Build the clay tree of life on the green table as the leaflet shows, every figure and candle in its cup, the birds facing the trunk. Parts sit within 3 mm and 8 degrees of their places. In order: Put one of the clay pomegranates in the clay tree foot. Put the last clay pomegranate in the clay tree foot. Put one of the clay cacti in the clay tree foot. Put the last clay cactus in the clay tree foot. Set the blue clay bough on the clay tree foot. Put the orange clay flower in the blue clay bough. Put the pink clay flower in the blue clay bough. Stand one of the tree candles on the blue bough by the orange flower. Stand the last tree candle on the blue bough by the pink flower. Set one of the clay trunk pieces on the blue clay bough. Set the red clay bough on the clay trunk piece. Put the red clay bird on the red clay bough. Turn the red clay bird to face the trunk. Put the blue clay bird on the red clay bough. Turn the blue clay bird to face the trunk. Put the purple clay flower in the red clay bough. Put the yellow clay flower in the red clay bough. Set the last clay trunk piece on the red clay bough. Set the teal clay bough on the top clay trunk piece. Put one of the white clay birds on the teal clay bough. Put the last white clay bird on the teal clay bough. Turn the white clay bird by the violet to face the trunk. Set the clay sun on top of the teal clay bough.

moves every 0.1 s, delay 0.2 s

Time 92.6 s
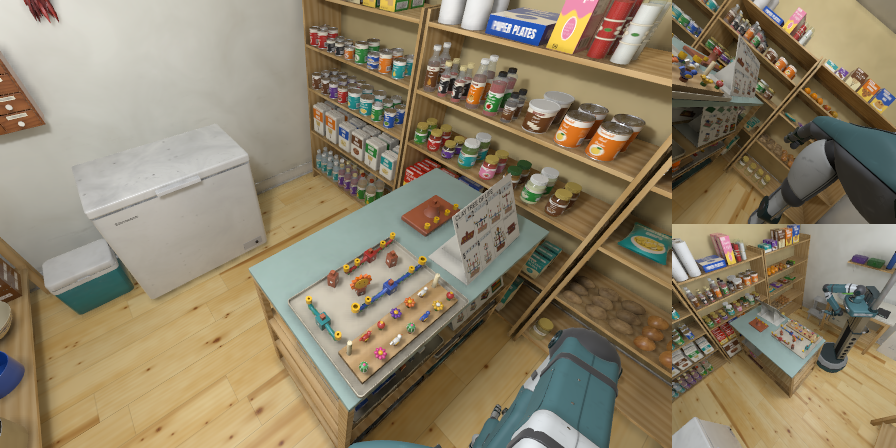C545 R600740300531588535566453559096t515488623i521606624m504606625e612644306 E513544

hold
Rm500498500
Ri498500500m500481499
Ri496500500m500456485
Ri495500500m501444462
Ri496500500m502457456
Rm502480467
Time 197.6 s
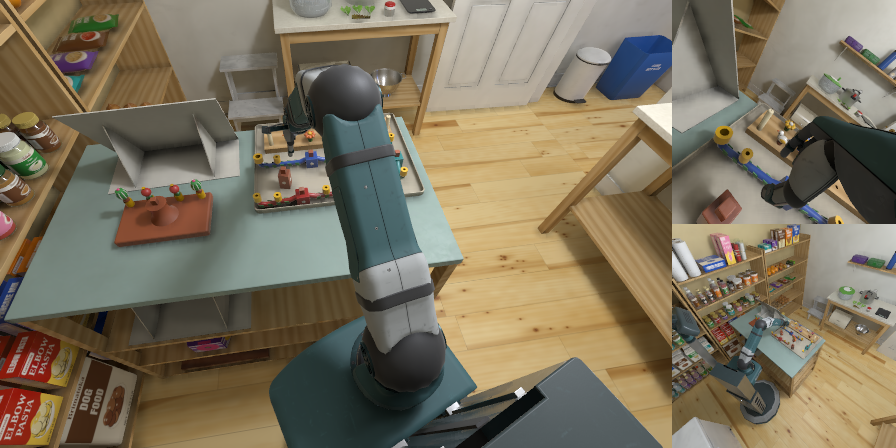C555 R470668439487599501485497599029t515516624i516577625m506543574e506568340 E471554

R524513516499501497500
R513515508
R505513503
R501510500
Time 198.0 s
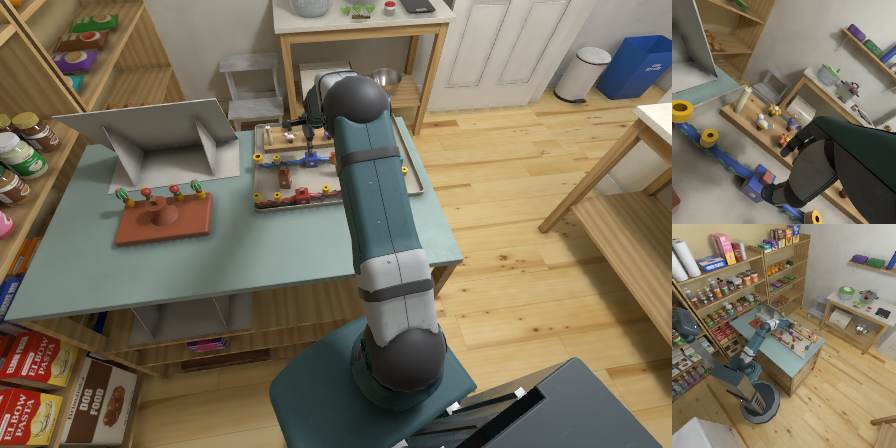C555 R482673448493600499487500599029t515516624i516577625m506543574e511575346 E471554

R500506500
R500504500
R501502500
hold
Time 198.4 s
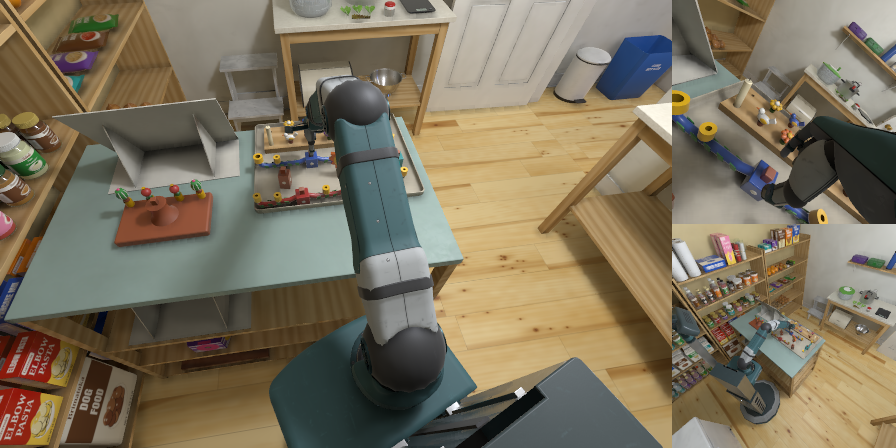C555 R483677448493600499487500599029t515516624i516577625m506543574e511578348 E471554

hold
hold
R499506499500499499500t500505500i500496500
R499511499500498499500
R499512500t500505500i500496500
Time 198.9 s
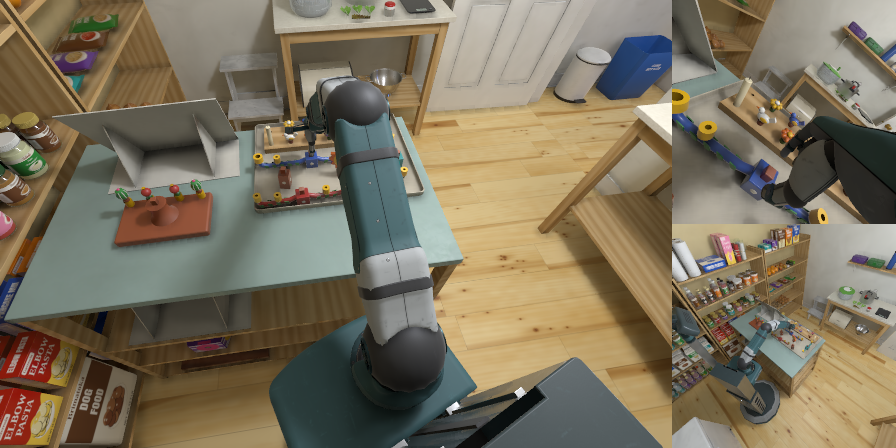C555 R483678448493600499487500599029t515516624i516577625m506543574e511578348 E471554

R500510500t500501500i500499500
R500508500t500505499i500495499m500500498
R500505500t500501500i500499500m500501500
R500502500t500505499i500495499m500500499
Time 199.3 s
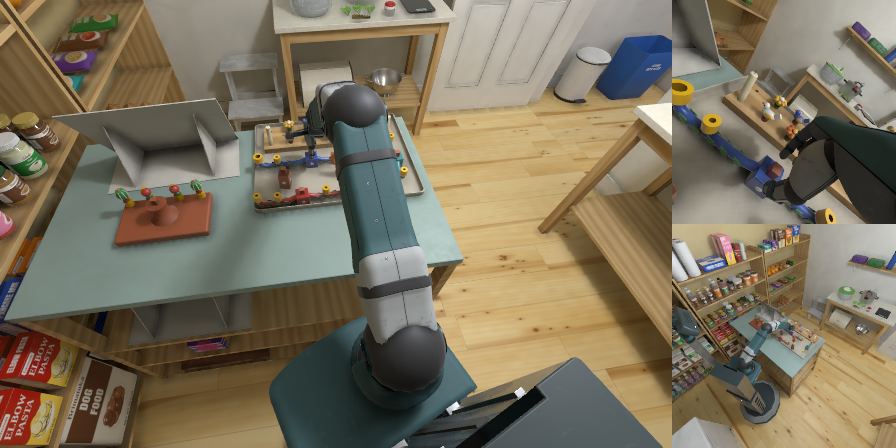C555 R483682448494600499485500599022t515521625i516573625m506543574e510580349 E471554

Rt500501500i500501500m500500501
Rt500505499i500496499m500500499
R500500500t500498501i500502501m500500501
Rt500503501i500498501
hold
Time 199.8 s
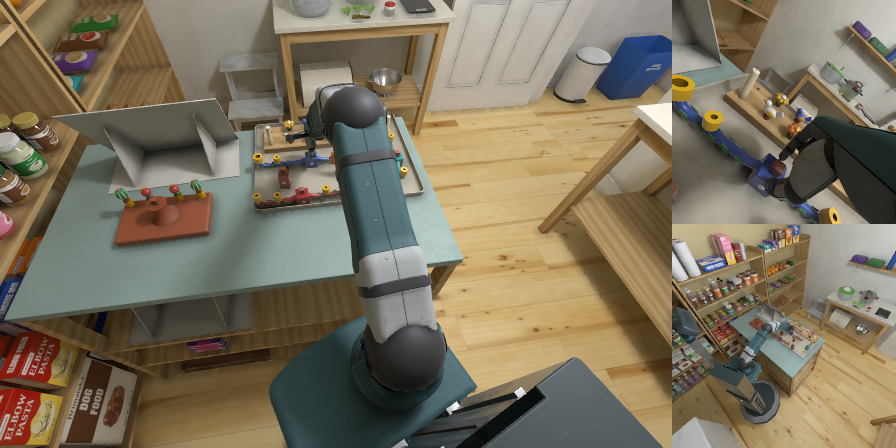C555 R483684448494600499485500599016t516526624i516569624m506544573e510581350 E471554

Rt500505500i500496500
Rt499506500i499495500
Rt499505500i499495500
Rt500505500i500495500
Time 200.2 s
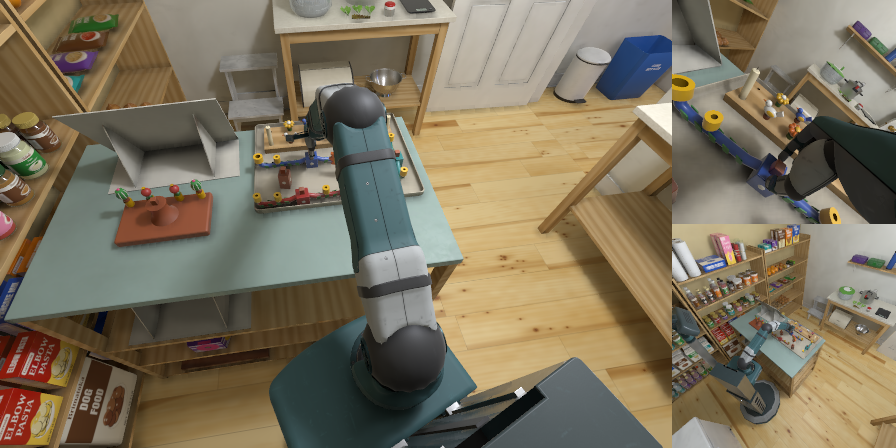C555 R483684448494600499485500599012t516528625i516568625m506543574e510581350 E471554

Rt500505500i500494500
Rt500505500i501494500
Rt500500499i501494500
Rt501504499i501496499
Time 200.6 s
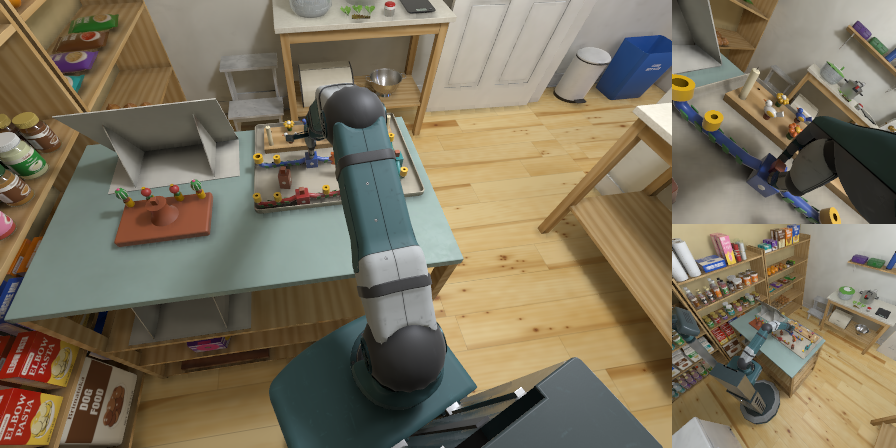C555 R483684448494600499485500599004t515533625i515562626m506543574e510581350 E471554

Rt501508497i501493497m500500497
Rt501510497
R500499500t501510497i501493497m500500497
R500493500i501492498m500500497
R500485500m500500497
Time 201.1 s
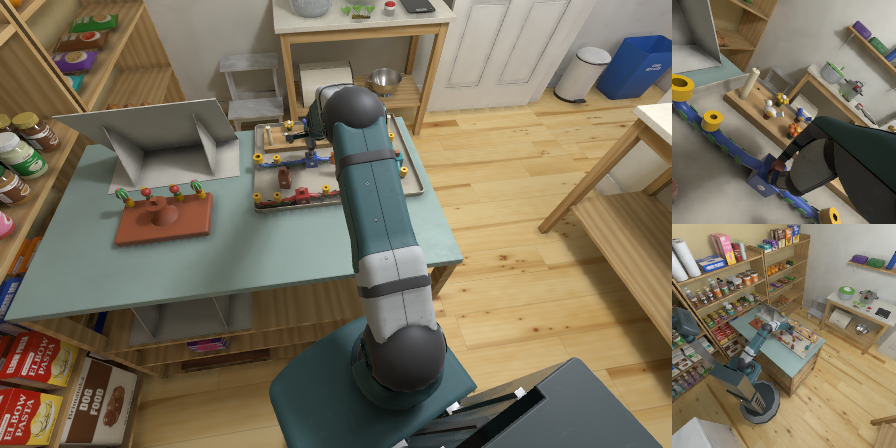C555 R483684448494600499485500599003t515534624i516561625m506544572e510581350 E471554

R500476500m500500497
R500469500
R500462500m500500497
R500457498
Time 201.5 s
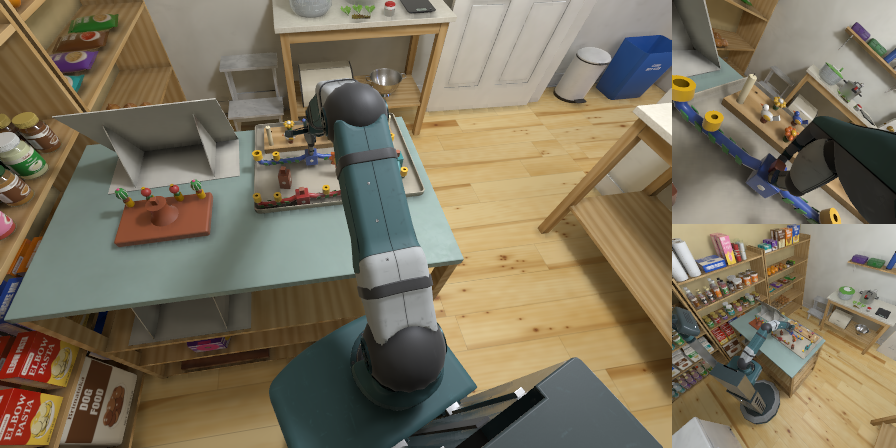C555 R483679448494600499485500599003t515534624i515561626m507544569e511578348 E471554

R496453493500499500500
R492453485500498500500m500500497
R485460473500496500500
R479469463499495500500
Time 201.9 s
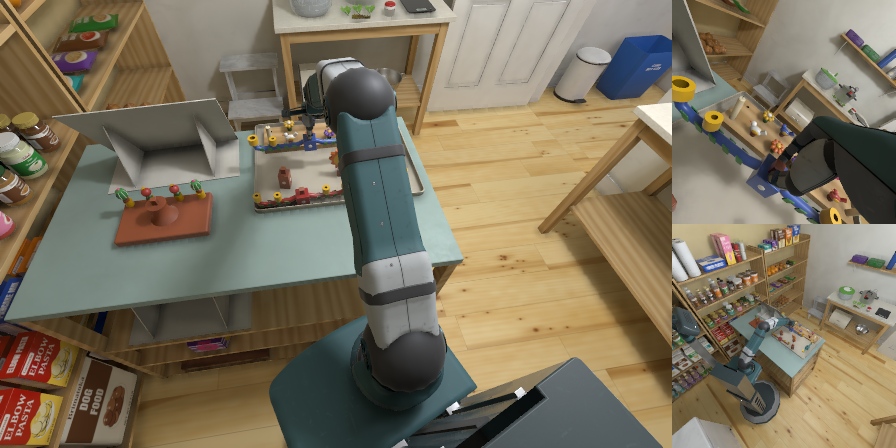C555 R482662447494600499485500599003t515534624i515561626m507544566e512569342 E471554

R476480457499494500500
R474489454499493500500
R473495452500493500500
R472498452500493500500
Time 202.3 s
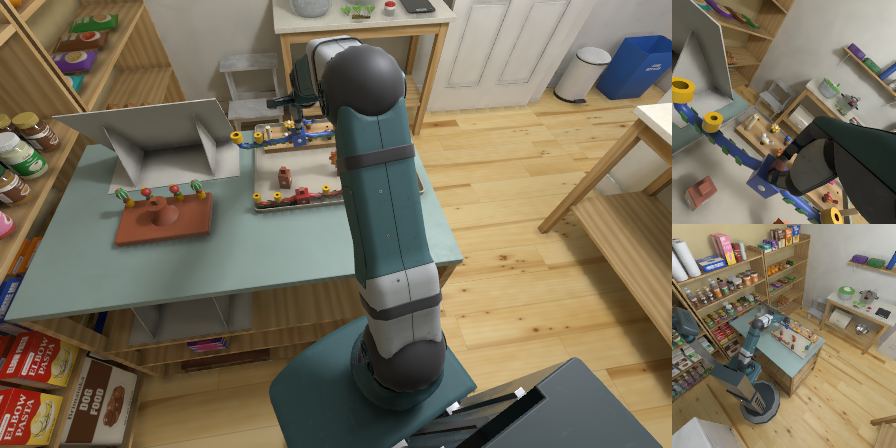C555 R475648433494600499479500598003t515534624i515561626m507544564e511557330 E471554

R472500452499492500500
R472501452499492500500
R472501452499491500500
R472501451499491500500
